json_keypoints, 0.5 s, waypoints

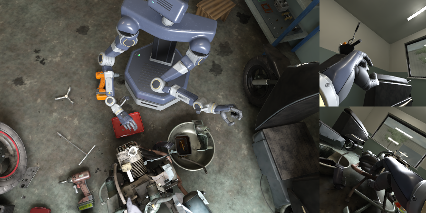R 507 -49 257, 39 58 -72, 41 59 70, 16, tips 15 31 124, 24 62 126, 6 62 125, -10 41 66, -21 39 59. L 453 483 677, 66 75 4, 41 -31 -86, 12, tips 18 -28 106, 17 -66 108, 6 -43 74, -10 -40 66, -22 -39 60. Base. Camera 881 62 1641, -38 1 -92, -24 97 11
{"right": {"points": [460.3, -118.8, 343.0, 499.7, -60.2, 244.4, 514.4, -38.8, 269.6], "thumb": [15.1, 30.8, 124.5], "index": [23.6, 61.9, 125.5], "middle": [6.4, 62.2, 125.3], "ring": [-9.7, 40.6, 65.9], "little": [-21.0, 39.5, 59.2]}, "left": {"points": [373.9, 393.3, 672.8, 459.6, 478.3, 663.3, 446.5, 488.5, 691.0], "thumb": [17.9, -27.5, 106.1], "index": [17.5, -66.5, 107.6], "middle": [6.4, -43.0, 73.6], "ring": [-10.0, -40.2, 65.9], "little": [-21.5, -38.9, 59.6]}, "base": [0.0, 0.0, 0.000]}

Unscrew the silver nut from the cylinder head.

{"right": {"points": [495.7, -128.7, 428.2, 571.5, -62.4, 360.5, 587.0, -57.1, 392.6], "index": [23.6, 61.8, 125.0], "middle": [6.4, 62.7, 124.8], "ring": [-9.8, 40.3, 65.2], "little": [-20.7, 39.5, 59.3]}, "left": {"points": [374.0, 393.4, 672.7, 459.8, 478.3, 662.9, 446.5, 488.7, 691.1], "thumb": [17.8, -27.5, 106.0], "index": [17.4, -66.6, 107.6], "middle": [6.4, -43.9, 73.0], "ring": [-10.0, -40.1, 65.8], "little": [-21.6, -39.0, 60.0]}}
